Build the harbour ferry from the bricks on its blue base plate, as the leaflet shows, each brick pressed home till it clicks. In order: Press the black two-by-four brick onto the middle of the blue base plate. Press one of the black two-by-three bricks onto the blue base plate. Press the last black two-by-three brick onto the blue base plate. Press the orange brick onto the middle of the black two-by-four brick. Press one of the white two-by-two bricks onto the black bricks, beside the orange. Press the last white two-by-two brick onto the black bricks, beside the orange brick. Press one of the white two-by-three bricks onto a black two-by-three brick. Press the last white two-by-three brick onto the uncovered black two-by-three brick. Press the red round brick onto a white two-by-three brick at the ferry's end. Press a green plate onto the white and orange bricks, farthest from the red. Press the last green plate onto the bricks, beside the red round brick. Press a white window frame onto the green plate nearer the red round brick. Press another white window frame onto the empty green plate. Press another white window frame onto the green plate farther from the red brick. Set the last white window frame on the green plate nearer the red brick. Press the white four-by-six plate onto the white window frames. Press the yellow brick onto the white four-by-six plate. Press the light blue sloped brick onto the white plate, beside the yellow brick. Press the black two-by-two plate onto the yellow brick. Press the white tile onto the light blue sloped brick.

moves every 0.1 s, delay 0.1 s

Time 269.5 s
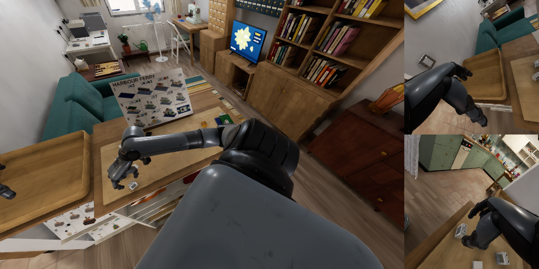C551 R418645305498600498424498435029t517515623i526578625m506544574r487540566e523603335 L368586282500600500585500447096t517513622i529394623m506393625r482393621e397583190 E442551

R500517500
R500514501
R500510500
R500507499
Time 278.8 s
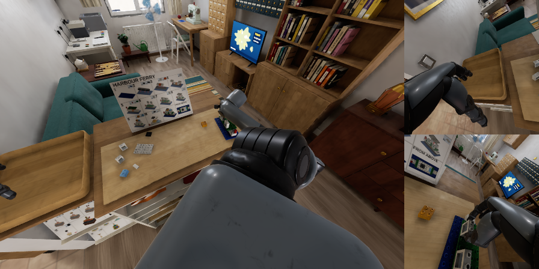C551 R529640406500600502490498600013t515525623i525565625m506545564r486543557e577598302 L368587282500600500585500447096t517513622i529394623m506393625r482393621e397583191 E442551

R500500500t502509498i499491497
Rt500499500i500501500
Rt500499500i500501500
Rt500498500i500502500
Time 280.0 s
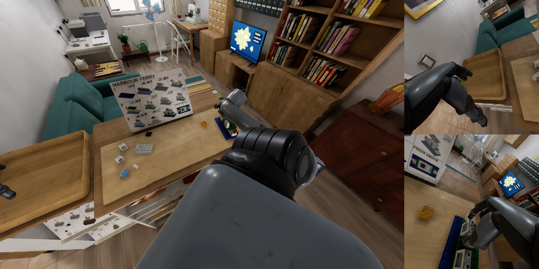C551 R529640405500600501490499600027t517516623i526576625m506544572r487541564e577598302 L368586282500600500585500447096t517513622i529394623m506393625r482393621e397583190 E442551

Rr500499502
Rm500500501
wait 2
R500491500
R499481499500499500500
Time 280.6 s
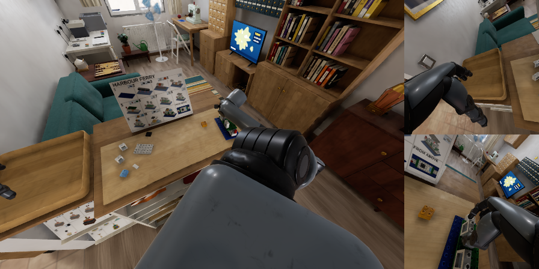C551 R529640405500600501490499600028t517516623i526576625m506544575r487540567e577598302 L368586282500600500585500447096t517513622i529394623m506393625r482393621e397583190 E442551

R489476496500496500500
R477477492500491500500i500501500
R462487488500485500500
R452498485500480500500e499495512
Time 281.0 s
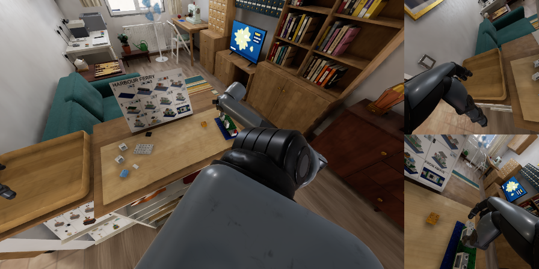C551 R522631403500600502481498598028t517516623i526577625m506544575r487540567e578596304 L368586282500600500585500447096t517513622i529394623m506393625r482393621e397583190 E442551

R447503485500479500500e496496515
R446505485500479500500
R446505486500478501500
R446505486500478501500
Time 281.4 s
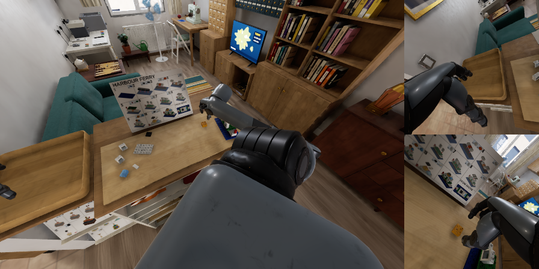C551 R499632396500600502452499588028t517516623i526577625m506544575r487540567e576595310 L368587282500600500585500447096t517513622i529394623m506393625r482393621e397583190 E442551

R447504485500479501500
R448504483500479500500
R448504480500478500500
R449504478500478501500
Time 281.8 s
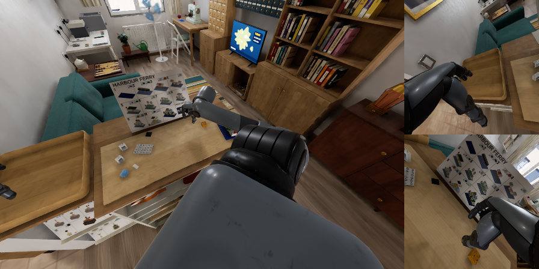C551 R477634389500600501427499568028t517516623i526577625m506544575r487540567e570594319 L368587282500600500585500447096t517513622i529394623m506393625r482393621e397583190 E442551

R449504479499479501500
R448504481499479501500
R447504482500479501500
R446505483500478501500
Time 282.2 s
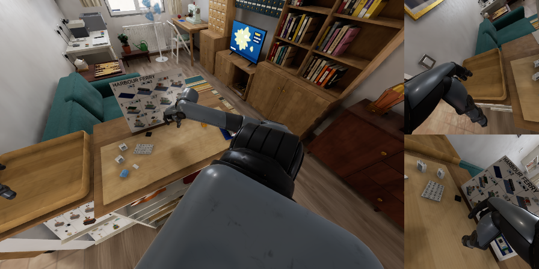C551 R455636380499600501409499541028t517516623i526577625m506544575r487540567e559594329 L368587282500600500585500447096t517513622i529394623m506393625r482393621e397583190 E442551

R446505483500478501500
R447504483500479501500
R447504482500479501500
R447504482500478501500
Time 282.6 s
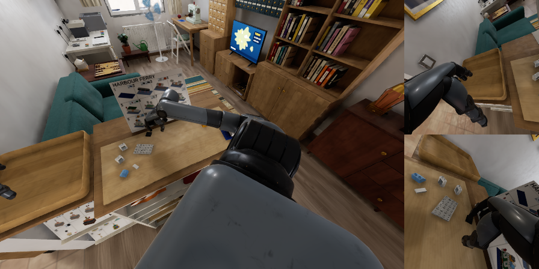C551 R432638373499600500401499511028t517516623i526577625m506544575r487540567e542594338 L368587282500600500585500447096t517513622i529394623m506393625r482393621e397583190 E442551

R446504482500478501500
R446504482499479501500
R447503482499479500500
R448504483500479500500
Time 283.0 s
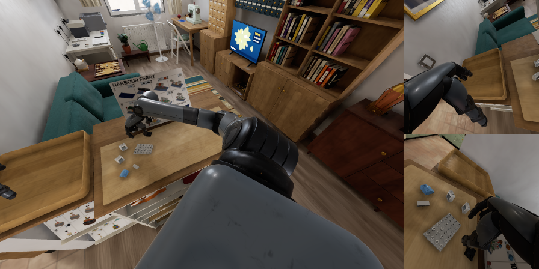C551 R409640365498600499402498479028t517516623i526577625m506544575r487540567e520594342 L368587282500600500585500447096t517513622i529394623m506393625r482393621e397583190 E442551

R451504484501481501500
R458505485500483501500
R471507490500488501500
R485510495501494501500
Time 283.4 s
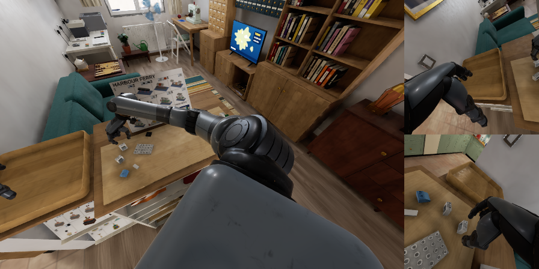C551 R390642359499600498412498453028t517516623i526577625m506544575r487540567e494589340 L368587282500600500585500447096t517513622i529394623m506393625r482393621e397583190 E442551

R495508499501498500500
R499503500
R501500501 L501500501
R500500500 L500500500
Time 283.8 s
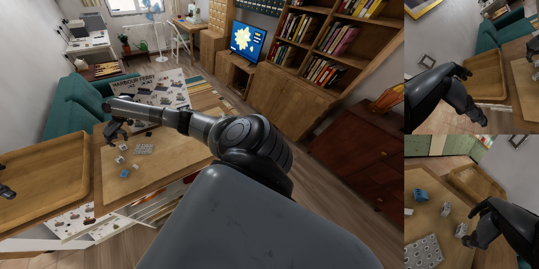C551 R387645358499600499414498450028t517516623i526577625m506544575r487540567e487588337 L368587282500600500585500447096t517513622i529394623m506393625r482393621e397583190 E442551

hold
hold
hold
R500507499500499501500
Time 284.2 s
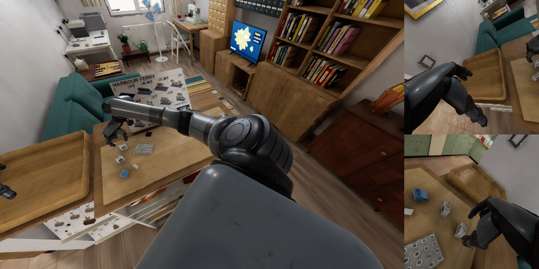C551 R387645358499600499413498450028t517516623i526577625m506544575r487540567e487588337 L368587282500600500585500447096t517513622i529394623m506393625r482393621e397583190 E442551

R500513498
R500515498499499500500
R500513500
R499510500
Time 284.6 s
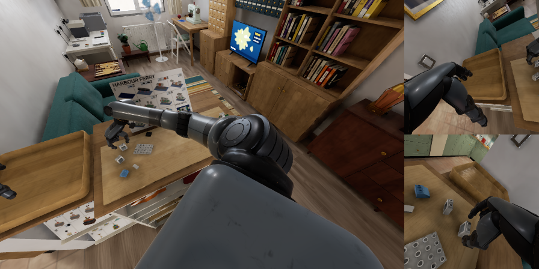C551 R387650358498600498414497449028t517516623i526577625m506544575r487540567e486589336 L368587282500600500585500447096t517513622i529394623m506393625r482393621e397583190 E442551

R500507500
R500503500
hold
hold
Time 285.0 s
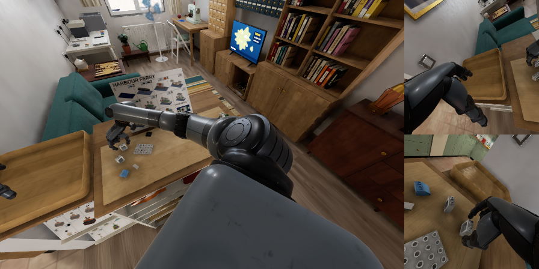C551 R387653358498600498414497449028t517516623i526577625m506544575r487540567e485589335 L368587282500600500585500447096t517513622i529394623m506393625r482393621e397583190 E442551

Rt500503501i500497500
Rt500505501i500495500
hold
Rt500505500i500495500
Rt500505500i500495500
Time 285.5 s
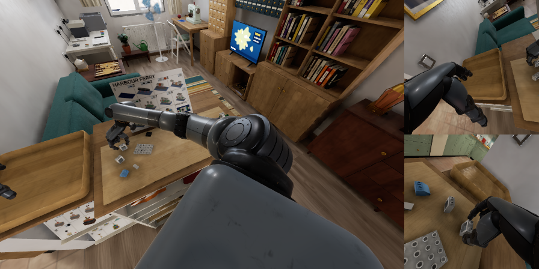C551 R387653358498600498414497449021t517520624i526573625m506544575r487540567e485589335 L368587282500600500585500447096t517513622i529394623m506393625r482393621e397583190 E442551

Rt500505500i500495500
Rt500505500i500495500
Rt500501500i500499500
Rt500506498i499494498m500500499r500500499
Rt501512497i499488497m500500497r500500497
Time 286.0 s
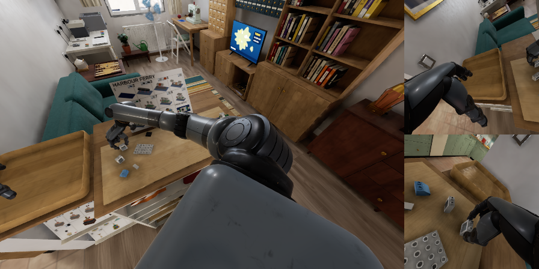C551 R387653358498600498414497449016t517524624i525568625m506544575r487540567e485589335 L368587282500600500585500447096t517513622i529394623m506393625r482393621e397583190 E442551

Rt502516495i499484495
Rt502515496m500500497r500500497
Rt503516496i499484495m500500497r500500497
Rm500500497r500500497
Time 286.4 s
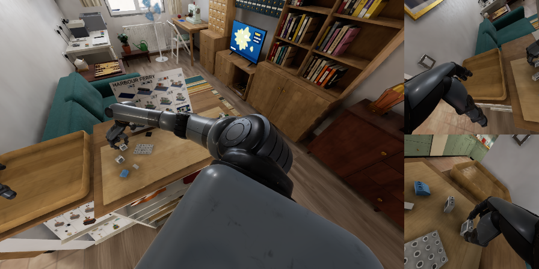C551 R387653358498600498414497449013t516526623i525567625m506544572r487540564e485589335 L368587282500600500585500447096t517513622i529394623m506393625r482393621e397583190 E442551

Rm500500497r500500497
R500499500
R501493500m500500497r500500497
R504485501500501500500
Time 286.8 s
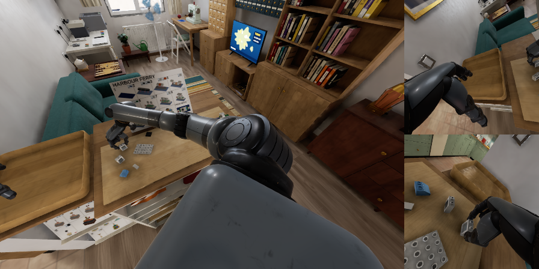C551 R387653358498600498414497449013t515525623i525567625m506544568r487540560e485589335 L368587282500600500585500447096t517513622i529394623m506393625r482393621e397583190 E442551

R516482506500506500500
R530483510500511500500m500500497r500501499
R543487514500516500500
R550489516500518500500
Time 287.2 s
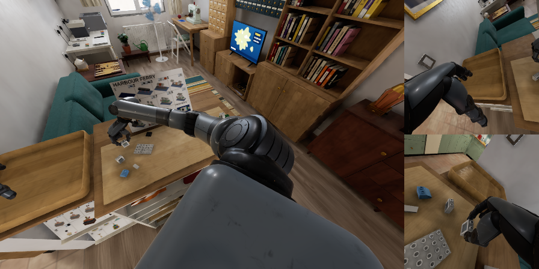C551 R394646360498600498410498456013t515525623i525567625m506544566r487540558e496591339 L368587282501600500585500447096t517513622i529394623m506393625r482393621e397583191 E442551

R553491517500519500500t504516496m500501499r500501499
R552492517499519500500
R552492517499519500500
R552492518500519500500
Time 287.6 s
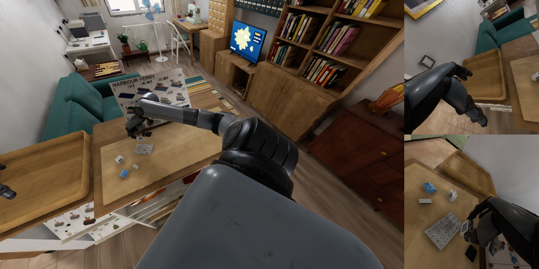C551 R415642367497600499402497482014t516525623i525567625m506545563r487542557e522595342 L368587282500600500585500447096t517513622i529394623m506393625r482393621e397583190 E442551

R553492518500520500500
R552492517499520500500
R552492517499519499500
R552492517500519499500
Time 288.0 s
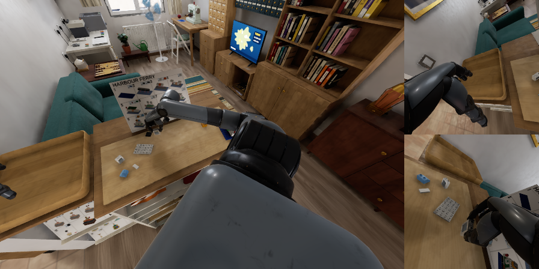C551 R437638374496600500401496512014t516525623i525567625m506545563r487542557e545592339 L368587282500600500585500447096t517513622i529394623m506393625r482393621e397583190 E442551

R552492517500519499500
R552492517500519500500
R551492519500519500500
R551493520500519499500
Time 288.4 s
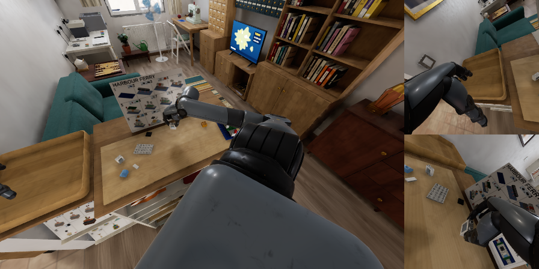C551 R459634382496600500408497539014t516525623i525567625m506545563r487542557e563589331 L368587282500600500585500447096t517513622i529394623m506393625r482393621e397583190 E442551

R551493521500519499500
R551493521499520499500
R551492520499520499500
R552493517500519500500
